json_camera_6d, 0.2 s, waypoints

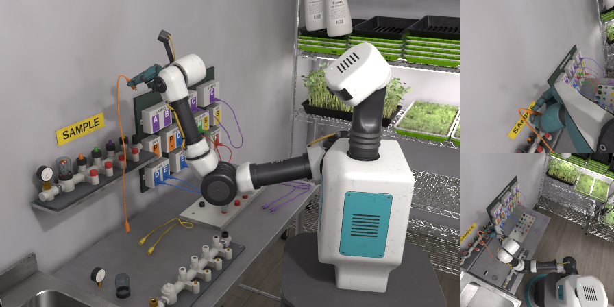R -275 -203 1391, -91 32 27, 13 -40 91, 0, tips 16 35 124, 17 56 125, 6 45 62, -10 43 56, -22 42 51. Base. Camera 975, 0 -92 -40
{"arm": {"position": [-0.275, -0.203, 1.391], "rotation": [-0.399, -0.860, -0.318, 0.134, -0.398, 0.907], "gripper": 0.000, "thumb": [0.016, 0.035, 0.124], "index": [0.017, 0.056, 0.125], "middle": [0.006, 0.045, 0.062], "ring": [-0.010, 0.043, 0.056], "little": [-0.022, 0.042, 0.051]}, "base": [0.000, 0.000, 0.000]}

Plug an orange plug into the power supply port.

{"arm": {"position": [-0.275, -0.203, 1.391], "rotation": [-0.399, -0.860, -0.318, 0.134, -0.398, 0.907], "gripper": 0.000, "thumb": [0.021, 0.057, 0.115], "index": [0.020, 0.036, 0.116], "middle": [0.006, 0.045, 0.062], "ring": [-0.010, 0.044, 0.056], "little": [-0.021, 0.041, 0.051]}, "base": [0.000, 0.000, 0.000]}
